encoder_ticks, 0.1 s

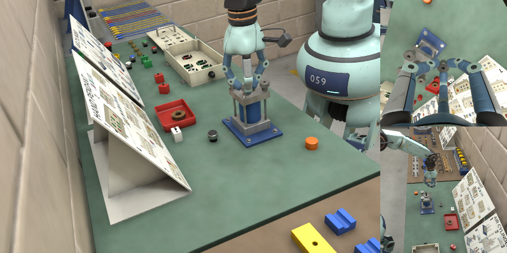R joints -1 24 99 0 52 17, 500 8 178, 0 0 -100, 96 -28 0, 19, tips 0 -18 146, 14 8 146, -17 9 146. Torso joints 313. Base. Camera 1046 455 546, -52 -65 -55, -71 69 -15
2036,2320,3175,2044,2641,2247,19,0,-18,146,14,8,146,-17,9,146,313,0,0,2048

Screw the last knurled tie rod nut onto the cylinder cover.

2071,2274,3209,2048,2653,2182,5,0,-6,140,1,0,138,-2,1,138,313,0,0,2048
